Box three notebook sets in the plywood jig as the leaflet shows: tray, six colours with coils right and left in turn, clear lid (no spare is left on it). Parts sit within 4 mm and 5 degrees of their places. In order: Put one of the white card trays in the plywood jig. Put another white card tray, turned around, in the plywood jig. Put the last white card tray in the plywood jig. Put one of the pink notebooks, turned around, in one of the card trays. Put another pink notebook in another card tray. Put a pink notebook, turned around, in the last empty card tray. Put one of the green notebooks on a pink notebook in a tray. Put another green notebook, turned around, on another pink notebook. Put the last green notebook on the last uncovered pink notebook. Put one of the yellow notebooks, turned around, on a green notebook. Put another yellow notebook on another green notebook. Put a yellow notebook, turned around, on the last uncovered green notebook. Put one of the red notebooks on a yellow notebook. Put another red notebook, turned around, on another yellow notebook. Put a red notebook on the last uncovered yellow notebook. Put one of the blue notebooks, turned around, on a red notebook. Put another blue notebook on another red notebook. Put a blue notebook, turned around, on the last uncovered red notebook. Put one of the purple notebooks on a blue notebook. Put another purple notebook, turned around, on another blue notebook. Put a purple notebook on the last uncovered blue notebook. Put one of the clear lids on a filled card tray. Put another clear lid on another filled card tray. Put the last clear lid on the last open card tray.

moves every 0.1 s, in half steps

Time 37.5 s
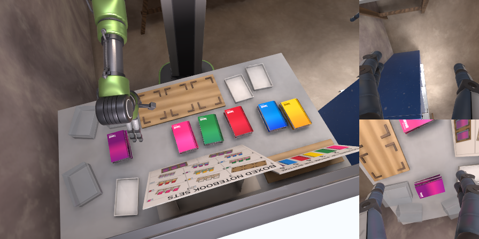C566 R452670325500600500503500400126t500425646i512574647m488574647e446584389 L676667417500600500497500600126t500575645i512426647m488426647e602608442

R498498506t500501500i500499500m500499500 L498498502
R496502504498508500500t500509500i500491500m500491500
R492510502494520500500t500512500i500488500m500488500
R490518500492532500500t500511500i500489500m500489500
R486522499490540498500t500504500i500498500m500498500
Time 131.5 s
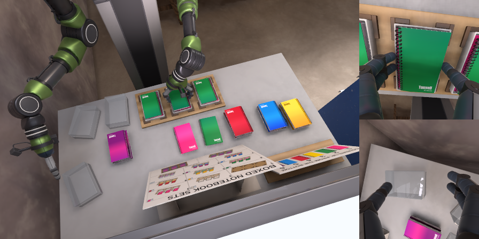C566 R373682289480591463439519577102t500440646i512559647m488559646e398640406 L487711371502600494404500473082t500550645i512450647m488450647e499633463

Lt500506500i500495500m500494500
Lt500504500i500497500m500496500
Lm500498500
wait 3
L500474500
L502450499501504498500
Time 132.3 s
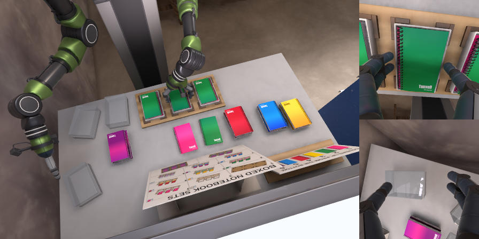C566 R373682289480591463439519577102t500440646i512559647m488559646e398640406 L487711371502600494404500473092t500555646i512446647m488446647e499633463

L516432496498514493500
L531432494496530486500t500503500i500497500m500497500
L555446489492552477500
L577464485492572471500i500497500m500498500
L598480479491586466500
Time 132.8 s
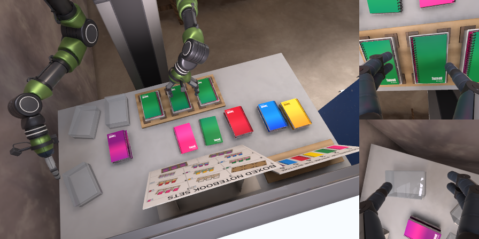C566 R373682289480591463439519577102t500440646i512559647m488559646e398640406 L495699369510599488401510498097t500557646i512444647m488443647e497633461

L611490476490594464500
L624494476490596464500
L632494476492594464500
L636494477495590467500
L638496476499588468500
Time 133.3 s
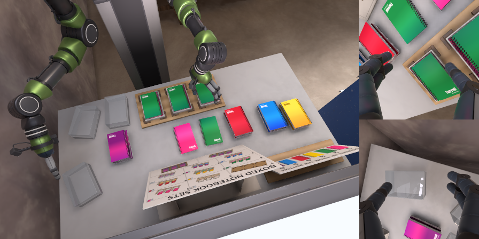C566 R373682289480591463439519577102t500440646i512559647m488559646e398640406 L520697364520593470424534555097t500558646i512443647m488443647e491637451

L640498476504588472500
L642498477508588473500
L644498479513590477500
L644498484518590480500
L646498486522590483500
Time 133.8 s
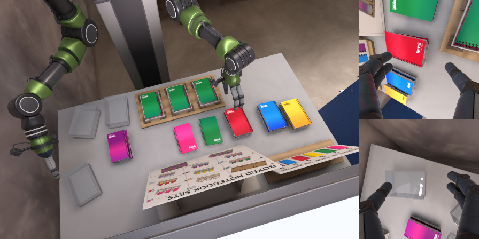C566 R373682288480591463439519577102t500440646i512559647m488559646e398640406 L548696359514592463477540589097t500558646i512443647m488443647e495640434

L647498489523588486500
L648498491524586488500
L650498492524586488500
L650498492524588488500
L649498489525592486500
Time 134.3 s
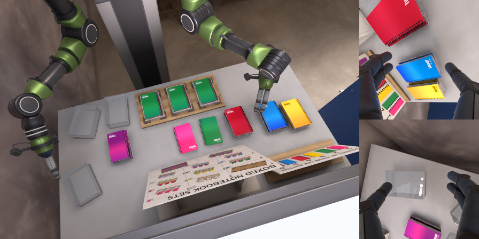C566 R373682288480591463439519577102t500440646i512559647m488559646e398640406 L577696356501596473536525590097t500558646i512443647m488443647e510640417

L647498489525596486500
L645498488527600485500
L639500488527598485500
L626504491527590485500
L598514493523572486500
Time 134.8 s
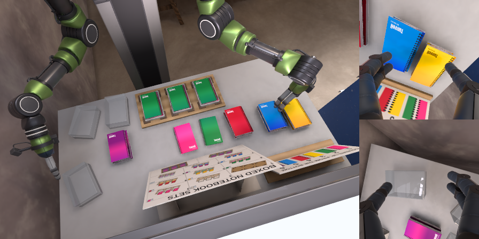C566 R373682289480591463439519577102t500440646i512559647m488559646e398640406 L606697355496600492586507550097t500558646i512443647m488443647e526635405

L571524493516554488500
L540522497509532492500
L520512497504516495500
hold
L500500500
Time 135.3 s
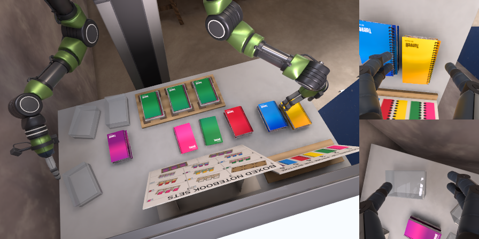C566 R373682289480591463439519577102t500440646i512559647m488559646e398640406 L615700354500600501596500529097t500558646i512443647m488443647e531632402

hold
hold
hold
L503510490t500498500i500503500m500503500
L508524479500502500500t500496500
L509540476t500498500
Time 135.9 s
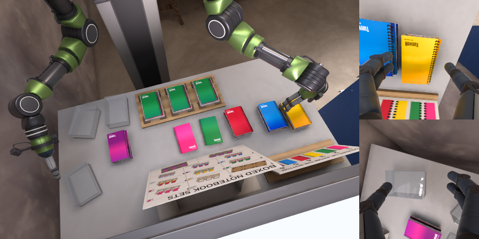C566 R373682289480591463439519577102t500440646i512559647m488559646e398640406 L616702353500600501596500528094t500556646i512445647m488445647e532632401

L508550479498502499500t500495500i500503500m500503500
L503550488t500501500i500501500m500501500
L502540494t500501500
L498524499i500499500m500499500
hold
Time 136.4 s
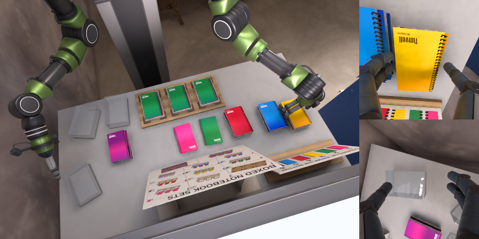C566 R373682288480591463439519577102t500440646i512559647m488559646e398640406 L617711350500600500596500528091t500555646i512447647m488447647e536629397

hold
Lt500496500i500504500m500504500
L499500502t500488500i500511500m500512500
Li500512500
Lt500499500i500500499m500500499
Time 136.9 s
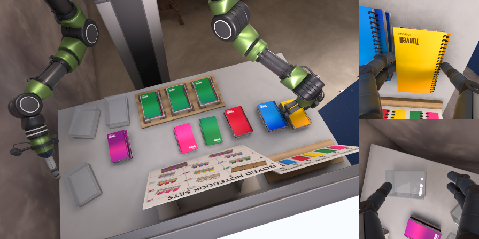C566 R373682289480591463439519577102t500440646i512559647m488559646e398640406 L617712350500600500596500527079t500549646i512453647m488453647e536629397

Lt500495500i500503500m500503500
Lt500490500i500507500m500507500
Lt500486499i500511500m500511500
hold
Lt500485499i500513500m500513500
Lt500486499
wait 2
L498474501
L496452501500498500500
L487434500499490502500
